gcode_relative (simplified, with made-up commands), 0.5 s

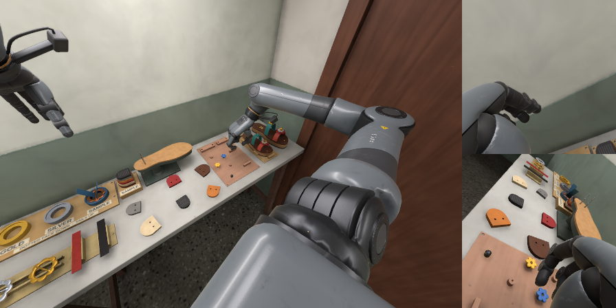R 408 -485 82, 0 1 -100, 48 88 1, 15, tips 17 24 107, 26 68 109, 6 44 75, -13 40 66. L 603 -53 341, 0 0 -100, -100 0 0, 96, tips 17 13 122, 29 -106 123, 6 -107 125, -18 -107 121. Camera 103 -64 538, 46 -55 -70, -77 -64 0

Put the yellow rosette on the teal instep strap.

T1 G91 G1 X39.3 Y82.0 Z-21.2 A-1.2 B0.1 C1.2 S15.5
T2 G91 G1 X0.1 Y0.3 Z0.0
